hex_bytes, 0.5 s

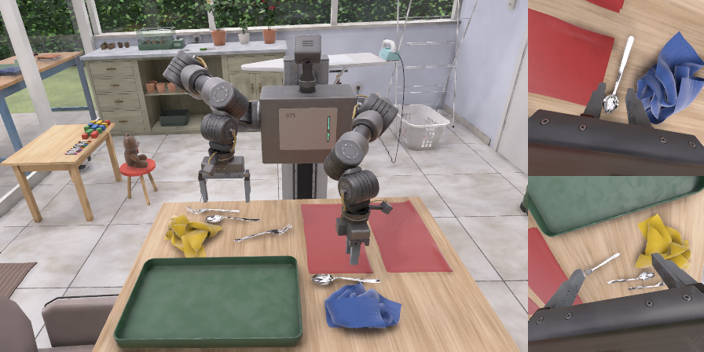R -130 558 908, 0 100 0, -100 0 6, 110. L 205 667 773, 0 100 1, 4 1 -100, 33. Base. Camera 756, -2 48 88, 100 4 0

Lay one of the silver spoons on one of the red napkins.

8008008008008008000007918388D87F47FA89BB30800800800
